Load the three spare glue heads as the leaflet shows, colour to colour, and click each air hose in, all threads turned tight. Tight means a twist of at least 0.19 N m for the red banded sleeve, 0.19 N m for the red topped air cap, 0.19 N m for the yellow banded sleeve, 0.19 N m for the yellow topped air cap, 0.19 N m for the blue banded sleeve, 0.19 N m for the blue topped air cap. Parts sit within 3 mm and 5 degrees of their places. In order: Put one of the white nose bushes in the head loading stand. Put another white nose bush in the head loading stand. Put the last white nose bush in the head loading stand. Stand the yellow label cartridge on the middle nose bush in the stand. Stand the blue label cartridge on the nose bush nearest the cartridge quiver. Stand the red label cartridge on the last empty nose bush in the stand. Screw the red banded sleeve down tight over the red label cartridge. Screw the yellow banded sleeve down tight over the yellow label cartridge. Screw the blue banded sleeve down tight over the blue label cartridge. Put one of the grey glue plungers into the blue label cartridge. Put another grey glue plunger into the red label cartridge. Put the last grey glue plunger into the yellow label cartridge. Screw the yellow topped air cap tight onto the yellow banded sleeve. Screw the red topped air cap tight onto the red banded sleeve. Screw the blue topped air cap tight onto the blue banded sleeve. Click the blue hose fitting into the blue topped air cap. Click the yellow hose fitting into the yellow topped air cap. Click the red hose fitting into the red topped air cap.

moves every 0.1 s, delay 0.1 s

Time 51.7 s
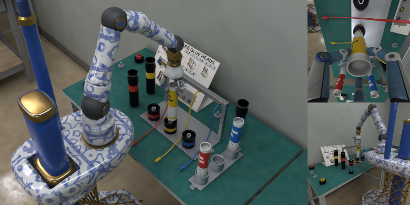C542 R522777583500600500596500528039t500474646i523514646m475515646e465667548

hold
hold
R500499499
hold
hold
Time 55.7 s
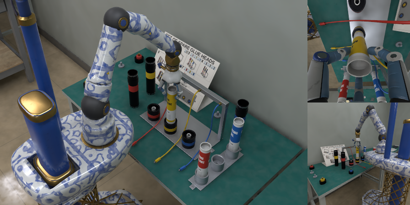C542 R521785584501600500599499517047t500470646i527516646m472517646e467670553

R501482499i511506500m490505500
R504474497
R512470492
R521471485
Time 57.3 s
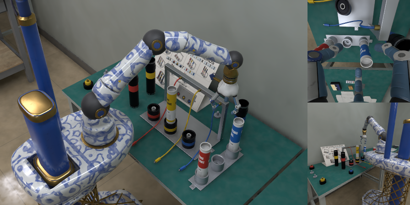C542 R582776550499600499597501525078t500453647i540524647m459523647e505690544

R530513488500498499500
R519509492
R509504497
hold
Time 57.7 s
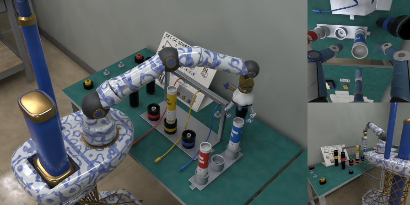C542 R595782544499600499596501528078t500453647i540524647m459523647e516704539

hold
hold
R500500500
hold
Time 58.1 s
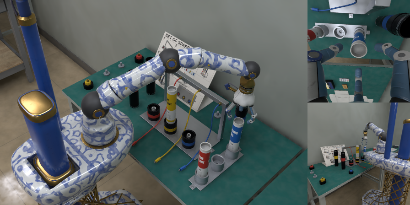C542 R596782544500600500596501528078t500453647i540524647m459523647e516705538

hold
R500500501
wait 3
R500504500t500505500i496497500m505498500
R499509500
R499516500t500505500i496497500
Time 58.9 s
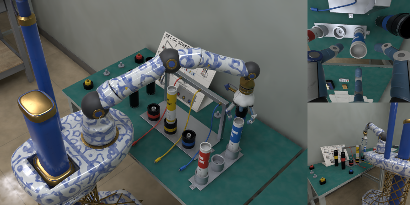C542 R596783544500600500596500528074t500455647i539523647m461522647e516705539

R499521500t500505500i496498500m504497500
R500525500t500505500i496498500m504497500
R500524500t500505500i496498500m504497500
R499519500t500505500i496498500m505498500
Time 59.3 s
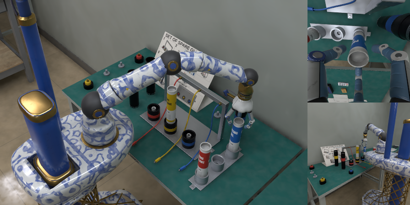C542 R596793545499600500596501528062t500461647i535520647m466519647e518708539

R500512500t500505500i496498500m505498500
Rt500505500i496497500m505498500
R500501500t500505500i496497500m504497500
Rt500505500i496497500m504497500
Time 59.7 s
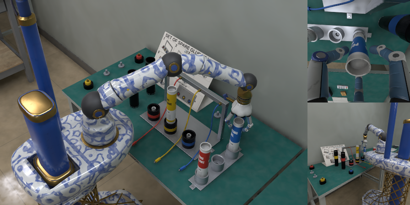C542 R596797545500600500596501528051t500468647i530517647m471517647e519710539

Rt500505500i495498500m504497500
Rt500505500i495498500m500499500
Rt500500499i495498500
Rt500499500i498499500
Rt500513495i486492494m517490493
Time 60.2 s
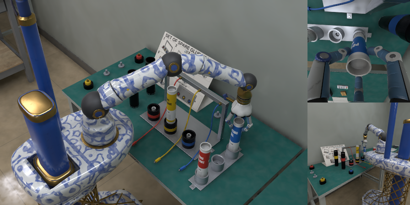C542 R596797545500600500596500528044t500471647i525515647m472516647e518710540

Rt500526489i473484484m531483483
R500496500t500534482i464479474m540478473
R500490500t500532483
R500482500m538477474e496494503
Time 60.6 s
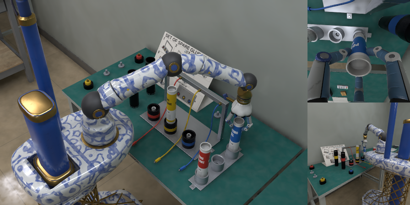C542 R596796545500600500596501528039t500474646i523514646m475516646e518710540

R499475500m537476474
R495467501500499500500
R489462500
R479464501
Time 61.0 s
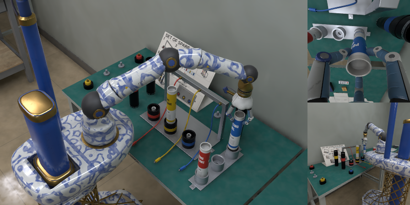C542 R594785545500600500596500528039t500474646i523514646m475516646e516705540

R468468503
R456473505
R447478507
R444484509500499501500
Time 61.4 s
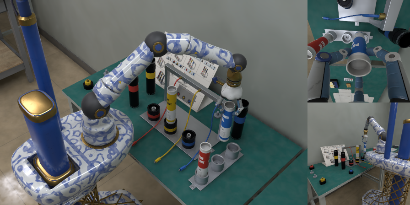C542 R580773546501600500596499529039t500474646i523514646m475516646e504688542

R443490513
R446498518500498501500
R450506521500498501500
R459513522499498501500
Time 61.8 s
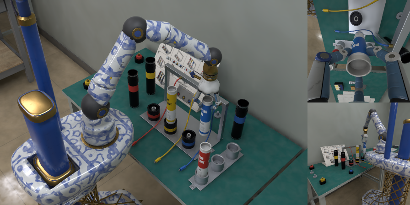C542 R556770552501600500595499531039t500474646i523514646m475516646e485673542

R468516521499498501500m537475474
R480514517500498501500
R489509511
R495504505
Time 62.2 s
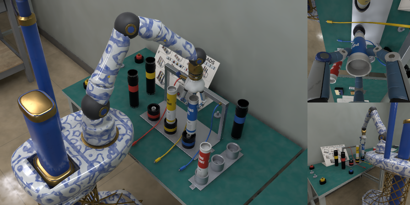C542 R545776559501600500594500533039t500474646i523514646m475515646e478670543

hold
hold
hold
hold
R500500500500499501500
